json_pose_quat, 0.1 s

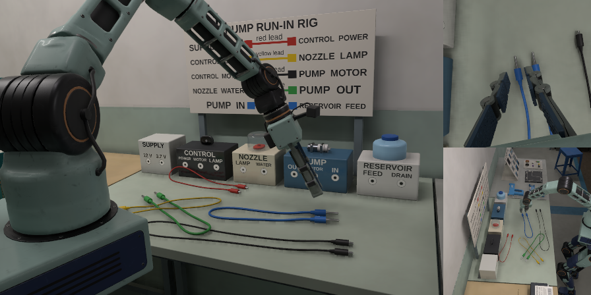R 608 -60 80, 22 -37 -90, -85 -53 1, 30. Base. Camera -185 -524 416, 70 67 -25, 68 -73 -6
{"arm": {"position": [0.608, -0.060, 0.080], "rotation": [0.110, 0.852, -0.474, 0.191], "gripper": 0.030}, "base": [0.000, 0.000, 0.000]}

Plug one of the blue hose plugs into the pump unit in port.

{"arm": {"position": [0.610, -0.059, 0.066], "rotation": [0.111, 0.849, -0.480, 0.190]}}
